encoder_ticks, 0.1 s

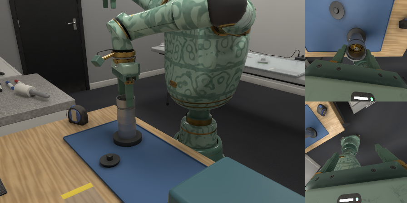R joints 137 48 -92 111 -103 135 -162, 353 -212 415, -1 0 -100, 0 -100 0, 110. L joints 110 47 -111 112 122 -92 90, 440 215 146, 0 1 -100, 0 -100 -1, 57. Torso joints 356. Base. Camera 670 907 426, -39 -84 -37, -91 42 0
3611,2598,1006,3315,877,3584,204,110,3296,2581,784,3324,3434,1006,3076,57,356,0,0,2048

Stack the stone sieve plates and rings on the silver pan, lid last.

3611,2598,1006,3315,877,3584,204,110,3288,2580,783,3322,3423,1013,3075,47,356,0,0,2048
